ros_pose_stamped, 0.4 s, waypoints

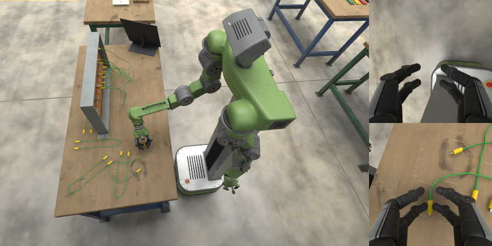R 471 4 882, -11 45 -88, 97 24 0, 22, tips 18 -19 146, 18 19 146, -18 11 144, -18 -14 145. L -147 274 571, -27 11 -96, 96 1 -27, 40, tips 18 28 147, 18 -28 147, -18 -28 147, -18 28 147. Base. Camera 379 535 2112, -14 -48 -87, -99 13 8
right_pose: {position: {x: 0.4710, y: 0.0036, z: 0.8822}, orientation: {x: -0.597, y: -0.765, z: -0.148, w: 0.190}}
right_gripper: {position: 0.0220}
right_thumb: {thumb_x: 0.0185, thumb_y: -0.0192, thumb_z: 0.1464}
right_index: {index_x: 0.0184, index_y: 0.0188, index_z: 0.1463}
right_middle: {middle_x: -0.0184, middle_y: 0.0107, middle_z: 0.1436}
right_ring: {ring_x: -0.0184, ring_y: -0.0137, ring_z: 0.1449}
left_pose: {position: {x: -0.1465, y: 0.2744, z: 0.5710}, orientation: {x: -0.703, y: -0.696, z: 0.057, w: 0.137}}
left_gripper: {position: 0.0399}
left_thumb: {thumb_x: 0.0184, thumb_y: 0.0278, thumb_z: 0.1466}
left_index: {index_x: 0.0184, index_y: -0.0280, index_z: 0.1466}
left_middle: {middle_x: -0.0184, middle_y: -0.0280, middle_z: 0.1466}
left_ring: {ring_x: -0.0184, ring_y: 0.0279, ring_z: 0.1466}
base: {forward: 0.0000, left: 0.0000, turn_left: 0.000}

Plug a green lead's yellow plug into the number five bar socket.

right_pose: {position: {x: 0.4756, y: -0.0659, z: 0.8800}, orientation: {x: -0.372, y: -0.896, z: -0.090, w: 0.224}}
right_gripper: {position: 0.0222}
right_thumb: {thumb_x: 0.0185, thumb_y: -0.0193, thumb_z: 0.1464}
right_index: {index_x: 0.0184, index_y: 0.0189, index_z: 0.1463}
right_middle: {middle_x: -0.0184, middle_y: 0.0069, middle_z: 0.1414}
right_ring: {ring_x: -0.0184, ring_y: -0.0103, ring_z: 0.1442}
left_pose: {position: {x: -0.1460, y: 0.2744, z: 0.5711}, orientation: {x: -0.702, y: -0.697, z: 0.056, w: 0.136}}
left_gripper: {position: 0.0403}
left_thumb: {thumb_x: 0.0184, thumb_y: 0.0280, thumb_z: 0.1466}
left_index: {index_x: 0.0184, index_y: -0.0284, index_z: 0.1462}
left_middle: {middle_x: -0.0184, middle_y: -0.0284, middle_z: 0.1462}
left_ring: {ring_x: -0.0184, ring_y: 0.0283, ring_z: 0.1462}
base: {forward: -0.0003, left: 0.0004, turn_left: 0.000}
